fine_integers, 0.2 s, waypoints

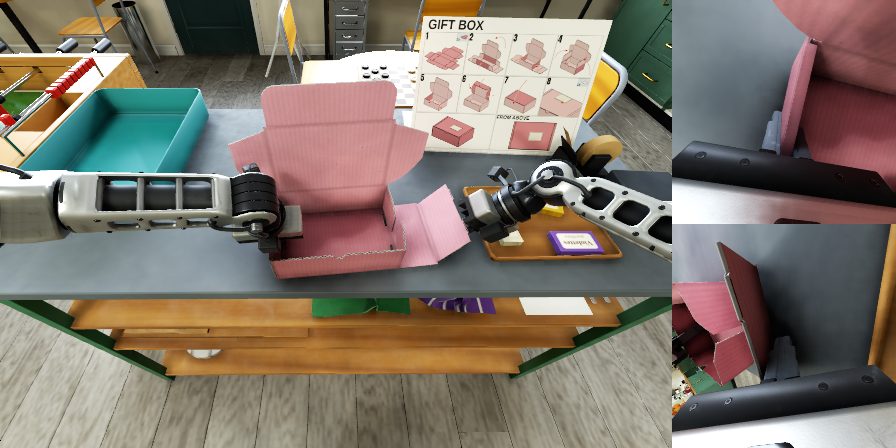R 468 -217 856, 7 62 -78, 12 -78 -61, 0. L 462 117 860, 37 4 -93, 10 -99 0, 9. Base. Head 0 52. Camera 115 0 1345, 62 0 -78, 0 -100 0
46848,-21674,85635,-24690,-1231,-1363,0,46190,11662,86043,-30632,-1567,-5844,904,0,0,0,-3,9014

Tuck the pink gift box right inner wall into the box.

46655,-19379,87774,-24762,-1254,-1358,157,46196,11677,85936,-30536,-1481,-5937,0,-3,2,-8,110,8925
